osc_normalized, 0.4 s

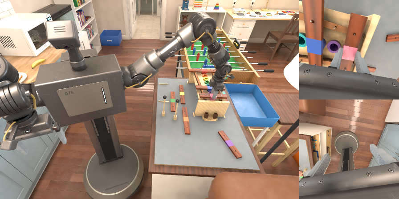R 359 -145 381, 0 0 -100, 0 -100 0, 110. L 131 753 171, 0 0 -100, 92 -38 0, 33. Base. Camera 764 92 866, -70 24 -67, 33 95 0

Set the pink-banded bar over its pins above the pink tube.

[0.000, 0.000, 0.000, 0.000, 0.000, 0.000, -1.00, 0.001, 0.002, -0.005, 0.000, 0.000, 0.000, 0.13, 0.000, 0.000, 0.000]
